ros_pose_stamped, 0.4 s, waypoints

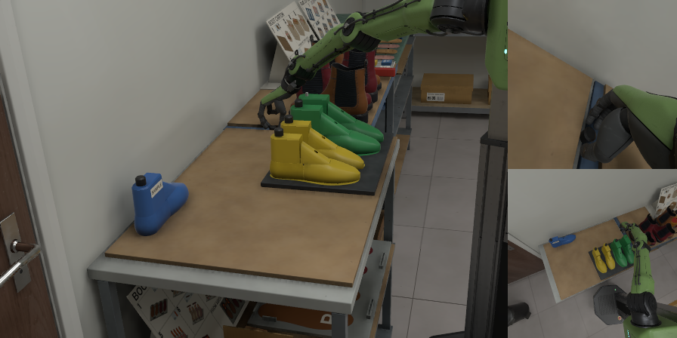R -92 -808 25, 0 -1 -100, 15 -99 1, 32, tips 14 23 125, 24 70 126, 6 70 125, -10 41 66. Base. Camera 1494 339 746, -72 -56 -41, -59 80 -7
pose: {position: {x: -0.0920, y: -0.8082, z: 0.0247}, orientation: {x: 0.997, y: 0.077, z: -0.003, w: 0.004}}
gripper: {position: 0.0315}
thumb: {thumb_x: 0.0144, thumb_y: 0.0234, thumb_z: 0.1247}
index: {index_x: 0.0242, index_y: 0.0699, index_z: 0.1255}
middle: {middle_x: 0.0063, middle_y: 0.0699, middle_z: 0.1251}
ring: {ring_x: -0.0101, ring_y: 0.0406, ring_z: 0.0659}
base: {forward: 0.0000, left: 0.0000, turn_left: 0.000}

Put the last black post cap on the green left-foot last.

pose: {position: {x: -0.0926, y: -0.8097, z: 0.0163}, orientation: {x: 0.997, y: 0.074, z: 0.001, w: 0.000}}
gripper: {position: 0.0316}
thumb: {thumb_x: 0.0145, thumb_y: 0.0232, thumb_z: 0.1247}
index: {index_x: 0.0241, index_y: 0.0690, index_z: 0.1255}
middle: {middle_x: 0.0062, middle_y: 0.0685, middle_z: 0.1251}
ring: {ring_x: -0.0100, ring_y: 0.0406, ring_z: 0.0659}
